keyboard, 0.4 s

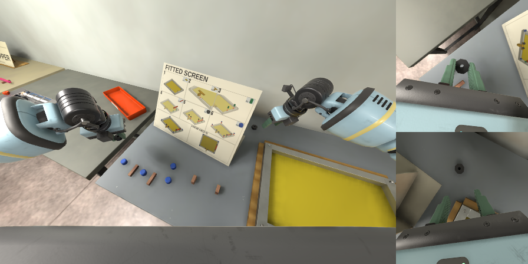R 320 409 414, -9 94 33, 96 -1 27, 52. L -309 392 328, -11 93 34, 95 0 30, 26. Base. Head 0 48. Camera 519, 0 74 67, 100 0 0

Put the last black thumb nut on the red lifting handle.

R> a6 f43 w45 i1 q8 L> a21 r29 s54 i1 e7 j1 x26
